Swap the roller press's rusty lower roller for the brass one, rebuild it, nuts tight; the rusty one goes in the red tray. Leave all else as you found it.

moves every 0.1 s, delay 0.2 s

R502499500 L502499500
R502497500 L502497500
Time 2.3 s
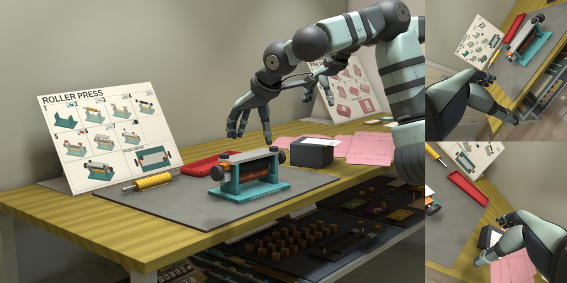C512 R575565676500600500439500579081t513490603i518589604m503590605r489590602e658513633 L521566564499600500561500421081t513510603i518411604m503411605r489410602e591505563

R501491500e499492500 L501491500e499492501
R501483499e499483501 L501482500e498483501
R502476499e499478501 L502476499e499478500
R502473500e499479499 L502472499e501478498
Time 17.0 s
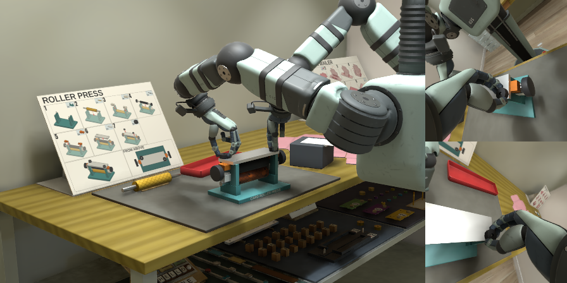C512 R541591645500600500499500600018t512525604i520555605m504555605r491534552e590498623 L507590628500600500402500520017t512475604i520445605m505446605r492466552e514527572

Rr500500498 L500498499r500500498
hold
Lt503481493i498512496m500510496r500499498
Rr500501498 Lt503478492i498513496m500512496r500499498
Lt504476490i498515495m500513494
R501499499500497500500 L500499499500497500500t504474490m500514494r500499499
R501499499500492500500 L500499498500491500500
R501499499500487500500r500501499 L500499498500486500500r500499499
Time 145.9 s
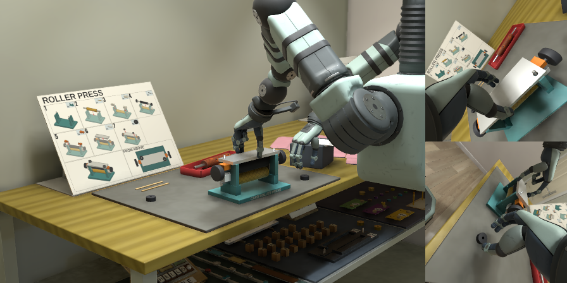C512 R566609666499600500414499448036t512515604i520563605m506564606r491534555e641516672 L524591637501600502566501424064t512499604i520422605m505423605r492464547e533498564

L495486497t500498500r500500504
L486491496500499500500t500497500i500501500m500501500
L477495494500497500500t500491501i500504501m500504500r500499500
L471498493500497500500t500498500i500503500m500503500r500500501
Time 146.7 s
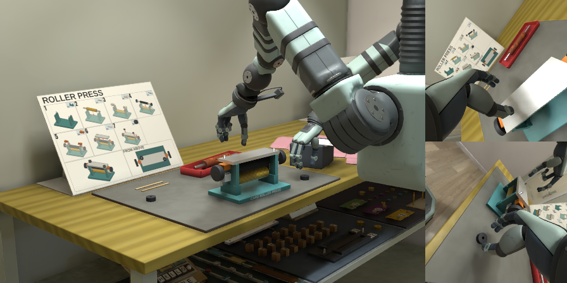C512 R566609666499600500414499448036t512515604i520563605m506564606r491534555e641516672 L512583634501600502569501427058t513495605i520425606m505425605r492467555e530496557

L472501493500497500500t500497500i500504500m500505500
L472501493500497500500t500497500i500504500
L471501492500497500500t500497500i500504500m500504500
L468503492500496500500t500496500i500504500m500504500
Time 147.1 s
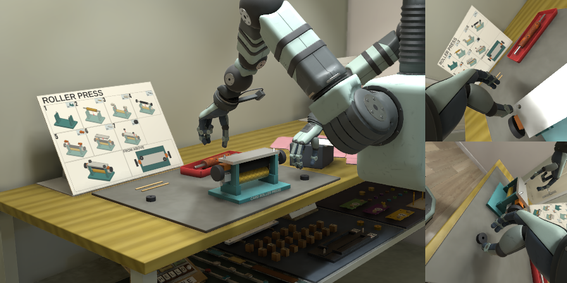C512 R566609666499600500414499448036t512515604i520563605m506564606r491534555e641516672 L499583631501600501572500430050t513492605i520429606m505431605r492467556e525498554

L465506491500495500500i500505500m500504500
L461513490500495501500t500496500
L458520490500494501500t500499500i500501500e481522504
L458525490499493500500t500493499i500504499m500504499r500499499e480526506
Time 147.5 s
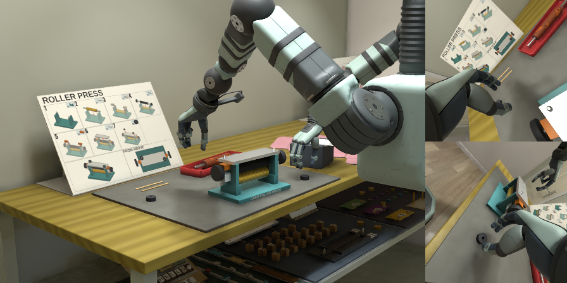C512 R566609666499600500414499448036t512515604i520563605m506564606r491534555e641516672 L485585628501600501576500435041t513488605i520434606m505436605r492467556e520501552

L460528490499493500500t500499500i500501500m501500500
L467526491500494501500t500499500
L473523492500495501500m500498500r500500501
L482520495500497501500
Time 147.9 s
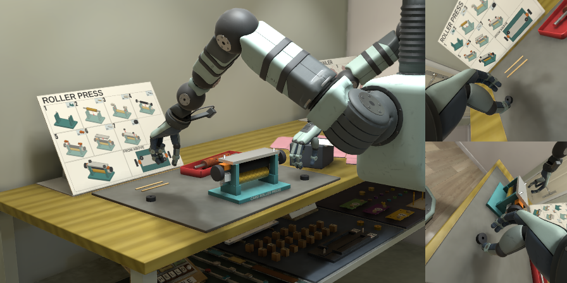C512 R566609666499600500414499448036t512515604i520563605m506564606r491534555e641516672 L467595625501600500582499442033t513484604i520438605m505438605r492466555e513511554

L490518497500498500500
L496515498
L499512499
L501507499
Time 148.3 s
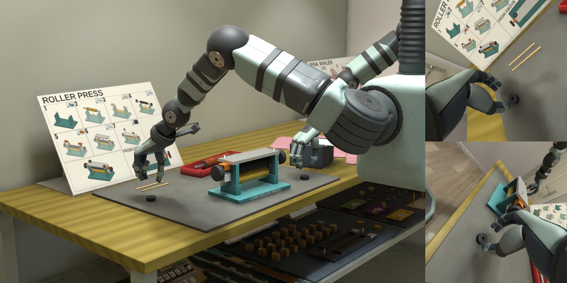C512 R566609666499600500414499448036t512515604i520563605m506564606r491534555e641516672 L458605623500600500585499447035t513484605i520437606m505437605r492466556e509519557

hold
hold
hold
R500503499 L501503498
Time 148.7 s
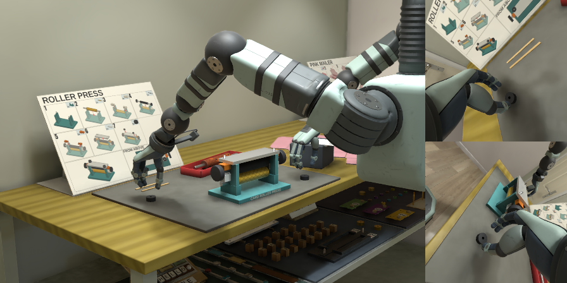C512 R566609666499600500414499448036t512515604i520563605m506564606r491534555e641516672 L458608622500600500585500447035t513484605i520437606m505437605r492466556e508521558

R500508498 L502508498
R500514498 L502514498
R499516499 L502517498
R500514499 L502515498
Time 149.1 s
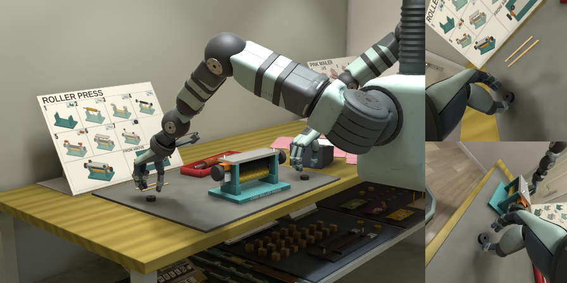C512 R566612665500600500414500448036t512515604i520563605m506564606r491534555e640517672 L458611622500600500585500447035t513484605i520437606m505437605r492466556e508522558

R500510499t500502500i500498500m500498500 L501510499t500498500i500502500m500501500
R501505499t500505500i500495500m500494500 L501504499t500494500i500506500m500505500
Rt500508500i500492500m500491500 Lm500508500
Rt500505500i500495500m500494500 L501500498t500495500i500506500
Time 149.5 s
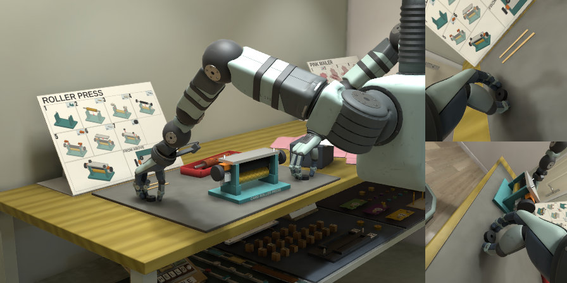C512 R566618665500600500414500448034t512516604i520562605m506563606r491534555e637520674 L459617622500600500585500447033t513483605i520438606m505437605r492466556e507525559

Rt500504500i500495500m500494500 Lt500495500i500507500m500504501
Rt500501500i500496500m500499500 Lt500495500m500504501
Rt501506498i500498499m500497498 Lt500495499i500504499m500502499r500500499
Rt501512496i499496498m499494497r500500498 Lt501489497i499505498m500505497r500500497
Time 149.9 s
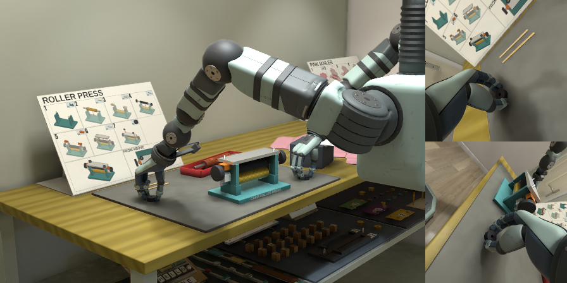C512 R566618665499600500414500448021t512521605i520555605m506555606r491534555e637520674 L459616622500600500585500447021t513478605i520444606m505444606r492466556e507525559

Rt502517495i499494498m499492497 Lt501484494i499506497m500508496
Rt501510498i499496499m500494498r500500497 Lt500490497i499504499m500505498
Rt500508498m500494498 Lt500489497i499506499m500508498r500500498
R500498499r500500498 Lr500500498
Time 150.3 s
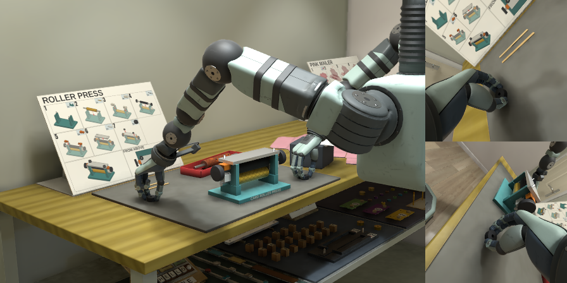C512 R566618665500600500414500448018t513524604i520554605m505555605r491534553e637520674 L459617622500600500585500447018t513475604i520446605m505444605r492466553e507525559

R500493499t500509498i500496499r500500498 L500496499r500500498
R500485499500499500500 L501491499
R499475497500495500500r500501498 L503483499r500500498
R496467495500490500500t500511497i499495499m500493498r500501498 L506476499501499501500
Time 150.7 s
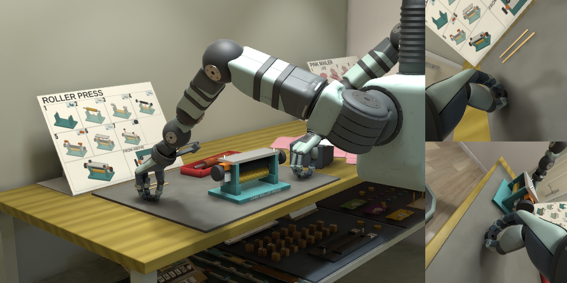C512 R566616665500600500415500448018t513524604i520554605m505555605r491534551e638520674 L459616622500600500585500447018t513476604i520446606m505445606r492466551e507525559

R493467493500485500500 L512470500501497501500
R492470492500483500500r500501498 L520468502500495500500r500499498
R492472492500482500500 L525468503499495500500
R491473492501482500500 L527469503500494500500
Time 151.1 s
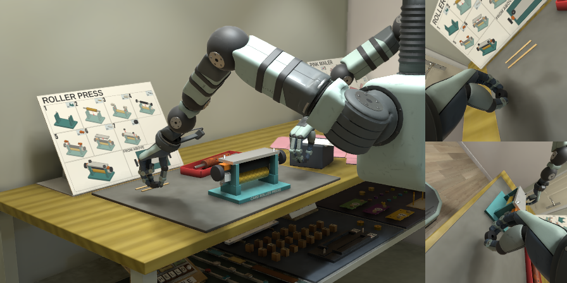C512 R564603663499600500424499435018t513524604i520553605m505555606r491535549e638513670 L462605622500600501586501450018t513476604i520446606m505445606r492466549e509518557

R491474491501482499500 L528469502500494500500
R490474490500481499500 L529469502500494500500i500504499r499499499
R488478489500482500500 L530472502500494500500
R486481488500482500500 L533476503500494500500
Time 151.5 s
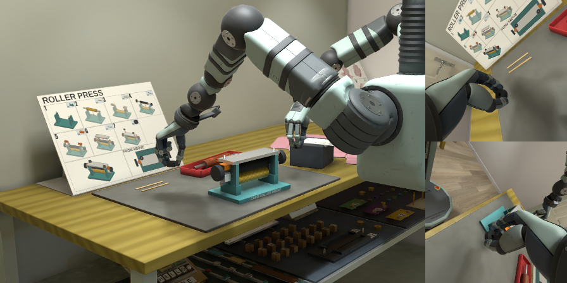C512 R560592660500600500445500417018t512524604i519553605m505555606r491536547e632508666 L474592624499600500590501457018t513476604i520446606m505445606r492465548e516508557

R485485487500482500500 L536482504500494500500
R483488485500482500500 L538486504500494500500
R482491484500482500500 L538490503500494499500e517494511
R480493484500482500500 L537493503500494500500e516496511
